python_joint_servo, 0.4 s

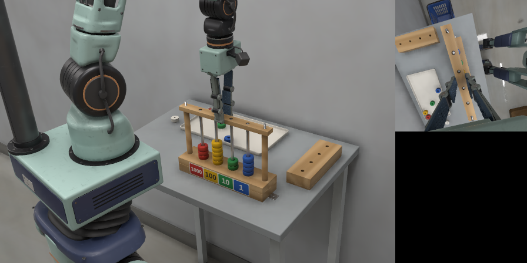R joints 12 14 14 130 -6 37 85, 380 3 210, 0 0 -100, -98 -19 0, 25. Torso joints 414. Base. Camera -379 -819 781, 55 68 -49, 75 -66 -7
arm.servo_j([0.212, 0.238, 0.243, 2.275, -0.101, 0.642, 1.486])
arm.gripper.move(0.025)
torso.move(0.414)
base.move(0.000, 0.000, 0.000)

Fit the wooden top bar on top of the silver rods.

arm.gripper.move(0.042)
